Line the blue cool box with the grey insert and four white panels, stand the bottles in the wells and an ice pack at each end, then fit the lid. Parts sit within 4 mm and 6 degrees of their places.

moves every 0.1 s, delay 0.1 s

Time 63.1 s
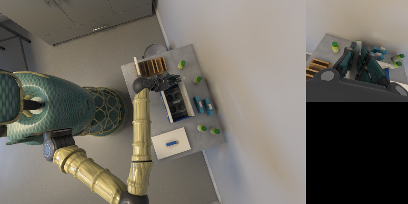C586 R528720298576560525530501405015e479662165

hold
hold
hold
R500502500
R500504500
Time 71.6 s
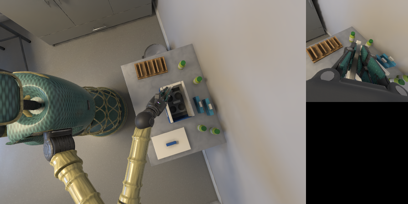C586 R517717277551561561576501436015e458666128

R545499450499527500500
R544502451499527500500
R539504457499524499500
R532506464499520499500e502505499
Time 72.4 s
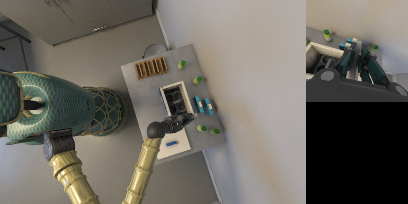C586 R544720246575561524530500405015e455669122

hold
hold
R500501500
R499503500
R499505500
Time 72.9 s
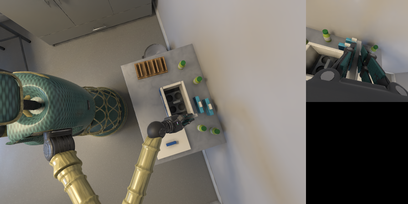C586 R544721246575561524530500405015e455669122

R499505501501500500500
R499505501
R499505500
R499506500
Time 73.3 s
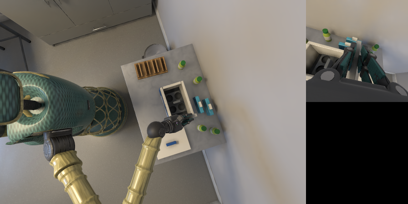C586 R544723246575561524530501405015e455670122

R500506501
R500505501
hold
R499501500
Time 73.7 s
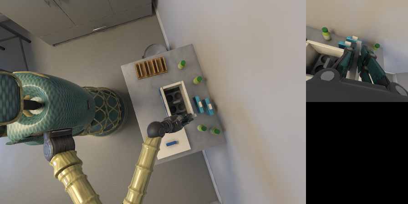C586 R544725246575561524530501405015e456671122

hold
hold
R500510501
R500520500
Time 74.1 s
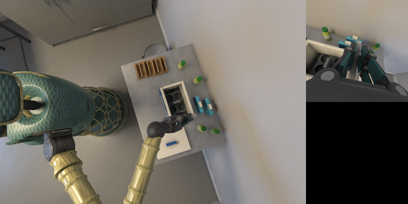C586 R544726246575561524530501405015e456672122

R500528500
R500529499
R500531499
R500531500
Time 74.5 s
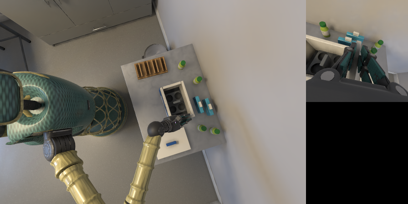C586 R544738245575561524530501405015e459677122

R500529500
R500525501
R499518501
R499514500
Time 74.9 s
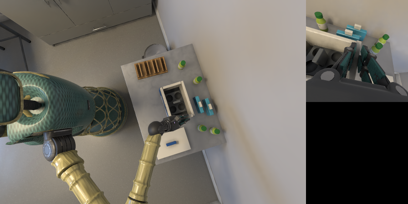C586 R544749245575561524530501405015e461682122

R500511500
R500509500
R500506500
R499502500
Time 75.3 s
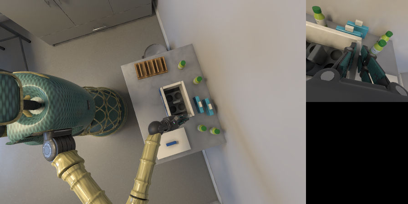C586 R544754245575561524530501405015e462684123

hold
R499502500500500500500
hold
hold
R500500500
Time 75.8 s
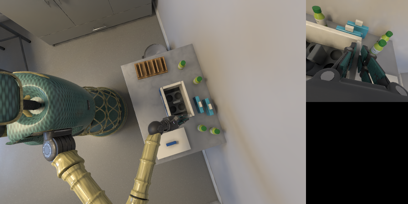C586 R544754245576561524530501405015e462684123

hold
hold
hold
R500500501500500500511
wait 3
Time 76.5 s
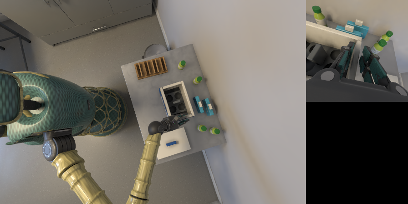C586 R544754245576561524530501405026e462684123

R499499500
R500490500
R502478499500500500532
R517474491500503499500
R537477481500507499500
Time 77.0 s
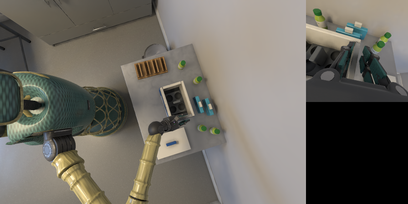C586 R545748244576561524530501405040e461681122

R552487473499509499500
R557496470500510499500
R550508473500510499500
R540518478500508498500
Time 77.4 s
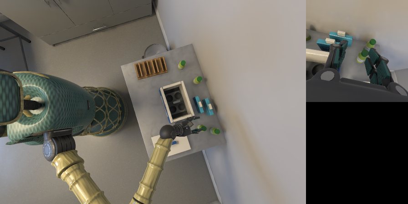C586 R567744233579560514517500401058e463681125

R525522487499505498500
R511519494
R502512499
hold
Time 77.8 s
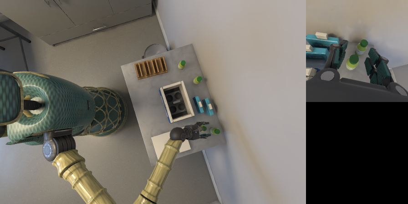C586 R576752228580559508511499401058e466684127

hold
hold
R503509500
R506516501
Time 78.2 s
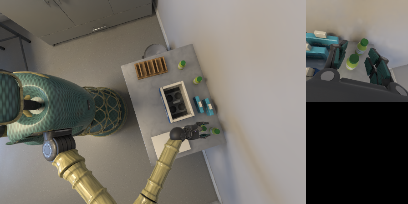C586 R576753228581559508511499401058e466685127

R507518501
R505513501500500500486
R501507501
R500503501
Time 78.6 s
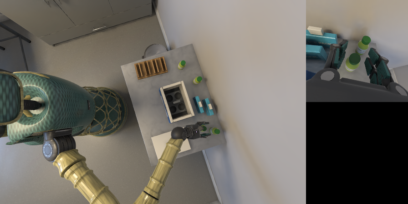C586 R578759228580559508510499401055e469688128

hold
R500500501500500500476
R500499501
hold
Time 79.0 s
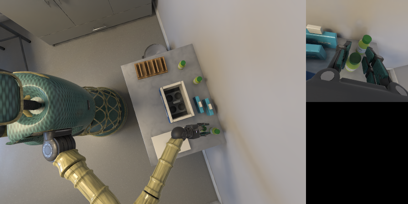C586 R578760228580559508510499401031e469688129

hold
R500497500
R499486500
R499472501e494490497
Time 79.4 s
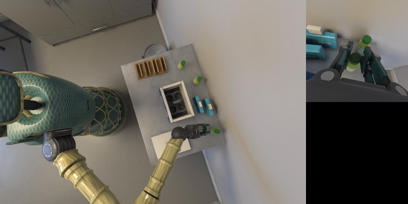C586 R579758228580559508510499401031e468687128

R496454504
R493442508500499500500
R486438515500498500500
R479443523500497500500
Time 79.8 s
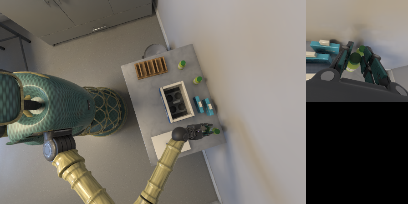C586 R577739230580559509512500401031e465680128

R470455533500495500500
R463468541500493500500
R458483546500493500500
R457494547500493500500e506490514
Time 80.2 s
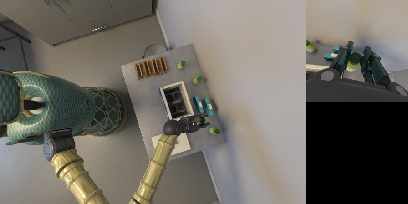C586 R561722247579559517521500402031e462667132

R460502544500493500500
R466506536500494500500
R477509525500496500500
R487510514500497500500
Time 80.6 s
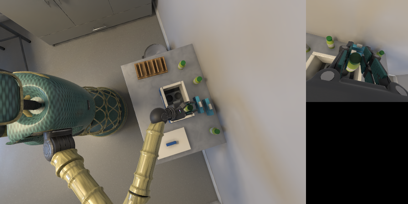C586 R547723262578558522528499404031e465665138

R495507506
hold
R499500501
R499500501
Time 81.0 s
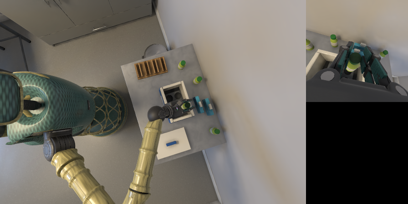C586 R545725264577559524530500405031e466666138

hold
hold
R500512500
R500526500
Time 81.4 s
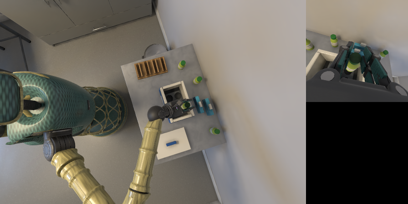C586 R545727264577559524530500405031e467667138

R500537501
R500541500
R499540500
R499535500
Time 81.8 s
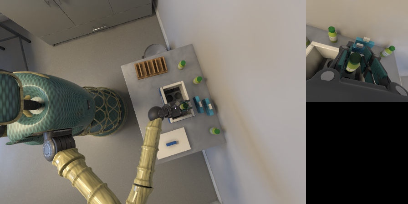C586 R545744264578559524530499405031e471675139

R499526500
R499517500
R499512500
R500510501
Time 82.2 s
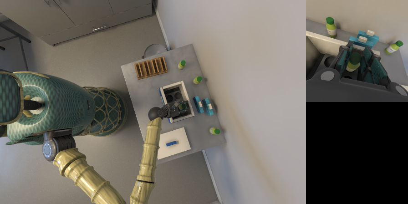C586 R545752264578559524530500405031e474679140

R500510501
R500509500
R499505500501500500500
hold
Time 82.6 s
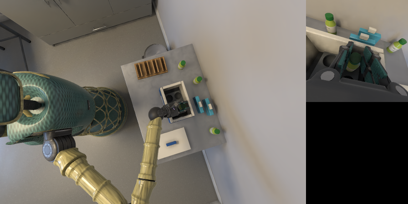C586 R545756264578558524530500405031e475682140

hold
hold
R500500500500500500500
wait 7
R500500500500500500510
R500500500500500500507
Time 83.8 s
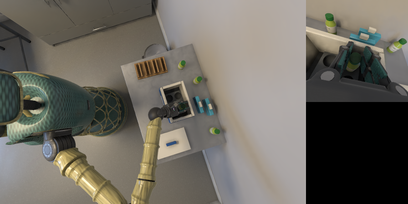C586 R545756264578558524530500405031e475682140

hold
hold
R500496501
R500485501
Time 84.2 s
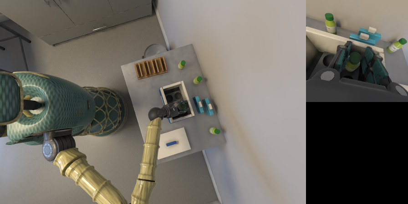C586 R545756264578558524530500405038e475681140

R502474504500500501500
R510469518499498502500
R520473535498496503520
R528491549498495505500
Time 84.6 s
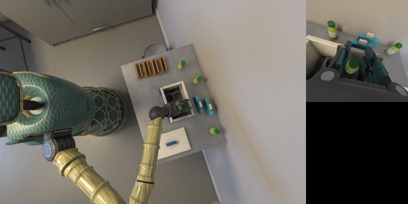C586 R548745269576560525532500405038e475673146

R532505555498494505500
R533514557498494505500
R532515555498494505500
R528514550498495504500
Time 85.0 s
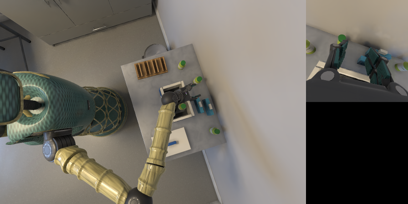C586 R562748292569567529539500408058e486673170

R523512542499495504500
R516509530499496503500
R511506518
R505503508500499500500
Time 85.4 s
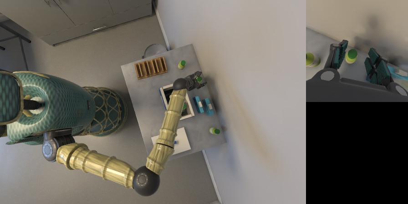C586 R571752307563571531544500410058e490675183

hold
hold
hold
R502508502
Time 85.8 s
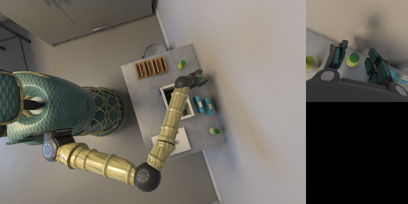C586 R572753309563571532545500411058e491676185

R505516503e505513503
R505518503
R504514501500500500486
R502507501
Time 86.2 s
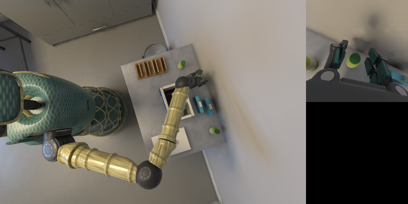C586 R574758310563571532545500411058e492680187

hold
hold
R500500500500500500476
hold
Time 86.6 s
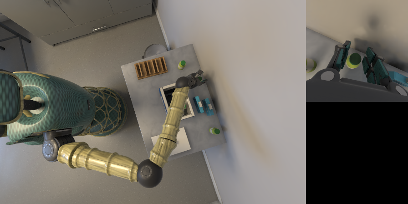C586 R574760310563571532545500411044e493681187

hold
hold
R500498500
R499487500
R499472499
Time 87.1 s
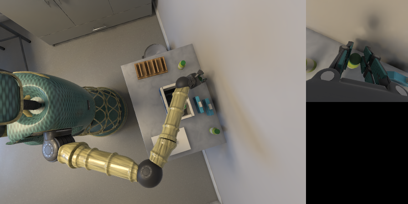C586 R574759310563571532545500411031e492680187

R495453495500501499500
R491442490
R484440482500502500500
R477446474500503501500
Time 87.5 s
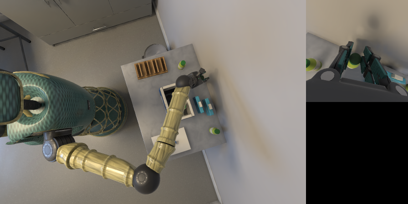C586 R572739307564570531544500410031e486668181

R469457464500503501500
R463469456500504500500
R459481451500505500500
R457491450499505501500e474492450
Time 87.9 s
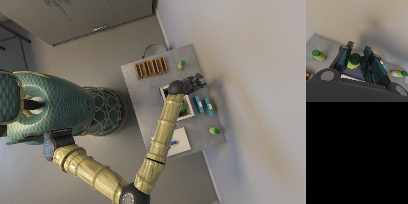C586 R558723291566570528539500408031e475658162

R457498450499505501500
R458501450499505501500
R462503454500504501500
R468505462500504501500
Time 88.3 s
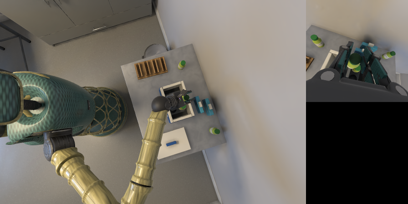C586 R542721272567570524534500406031e467657147

R478509474
R487511486499502501500
R494508495
R498503499
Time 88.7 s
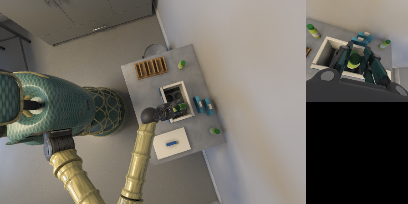C586 R532724260568571521530500405031e460659135

hold
hold
R500512500
R500526500
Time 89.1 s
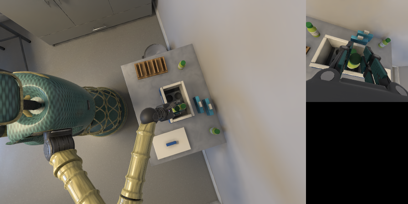C586 R531726259567571521529500404031e460659135

R500537500
R500541501
R499540501
R499534501e512520501
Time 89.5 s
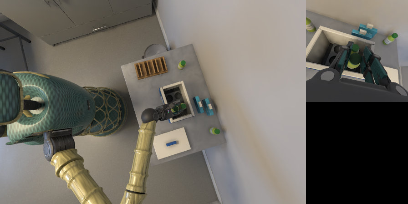C586 R532742260567571521529500404031e464665136

R499525500e509516500
R499517500
R499512500
R499510500
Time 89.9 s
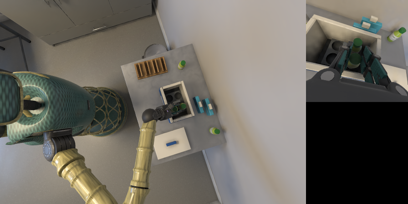C586 R532752260567571521529500404031e468671137

R500510500
R500509501
R499505501
hold
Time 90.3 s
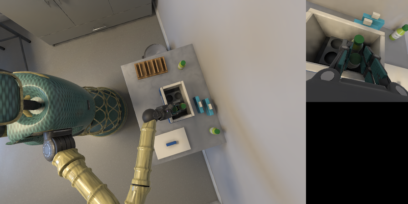C586 R532756260567571521529500404031e470673137

hold
hold
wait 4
R500500500500500500510
R500500500500500500507
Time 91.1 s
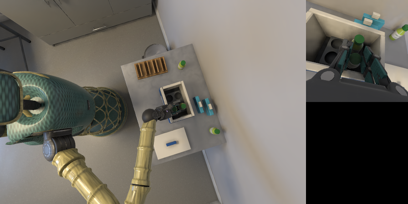C586 R531756260568571521529500404031e470674137

hold
hold
R500498501
R500489501
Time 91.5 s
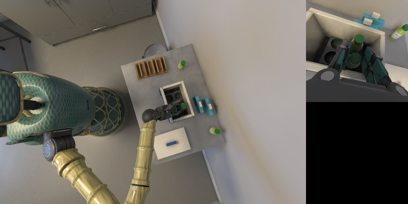C586 R531756259567571521529500404038e470674137

R500478502
R503474518500499500500
R507477540500499500520
R510486557499499500500
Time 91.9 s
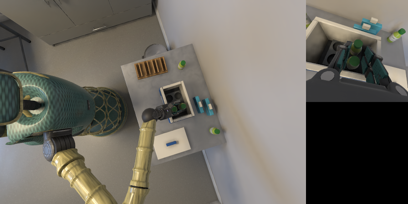C586 R532748262568571522530500405038e469669139

R511492564499498500500
R510495564500498500500
R511496564501498500500
R511498565e520502559
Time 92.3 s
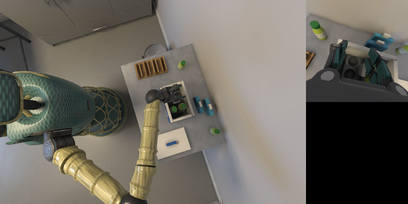C586 R537744288567571522532499405058e479663163

R511500566500498499500e518505559
R511502564500498499500
R511505563501498499500
R509510556501498499500
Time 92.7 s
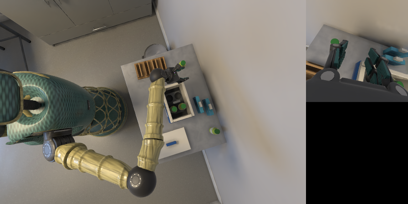C586 R542744319566571524535499406058e487665196

R507516546
R505518530500499500500
R503517514
R502511504501499499500
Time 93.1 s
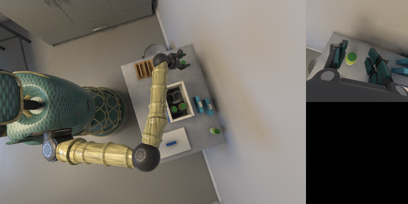C586 R545750335565571525536499407058e490670209

hold
hold
hold
R502509501
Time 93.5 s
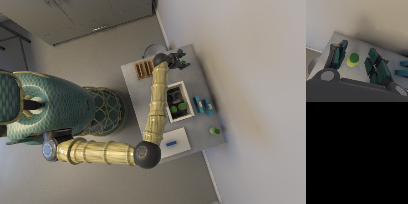C586 R545752337566571526537500407058e491672210

R505517502
R505518502
R504513502500500500486
R502507501
